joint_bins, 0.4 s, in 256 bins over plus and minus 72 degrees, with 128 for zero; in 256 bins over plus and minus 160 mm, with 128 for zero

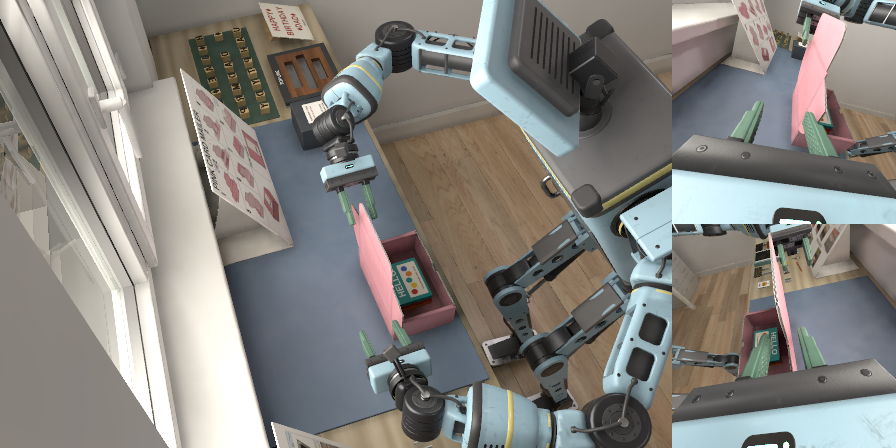R joints 113 49 -83 99 -47 51 -60, 532 -89 204, -1 86 -51, 100 3 2, 38. L joints 94 48 -66 80 -37 62 -80, 583 164 165, 2 -96 -29, -100 -2 1, 56. Torso joints 359. Base. Camera 812 767 1326, -15 -60 -79, -95 30 -4

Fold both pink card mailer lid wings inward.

127 123 126 128 124 123 131 88 128 126 128 129 127 125 129 129 128 128 128 128
